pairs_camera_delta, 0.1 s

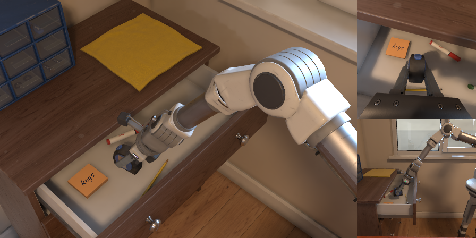R -138 101 1100, -49 33 81, 53 -62 57, 32. Camera 948, 0 -68 -74

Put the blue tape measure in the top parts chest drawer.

position x=+0 y=+9 z=+10 grip=-32
